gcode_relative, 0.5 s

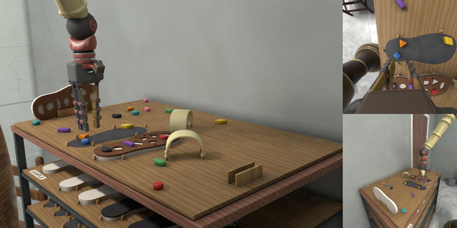R 546 200 80, 0 -1 -100, 100 -7 0, 31. Base. Camera -96 -752 369, 70 67 -24, 69 -72 -3

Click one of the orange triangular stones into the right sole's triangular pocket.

G91 G1 X16.6 Y49.5 Z-11.7 A-0.1 B0.1 C0.5 S30.8
